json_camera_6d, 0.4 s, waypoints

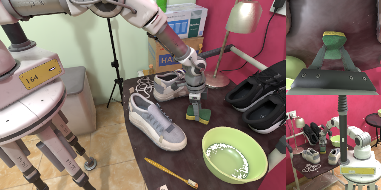R 241 80 682, 27 75 60, 40 -66 64, 45. Camera 537, -4 -76 -65
{"arm": {"position": [0.241, 0.080, 0.682], "rotation": [-0.877, -0.062, 0.476, 0.395, -0.655, 0.644], "gripper": 0.045}}

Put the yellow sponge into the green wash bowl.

{"arm": {"position": [0.251, 0.073, 0.692], "rotation": [-0.878, -0.062, 0.475, 0.394, -0.656, 0.643], "gripper": 0.043}}
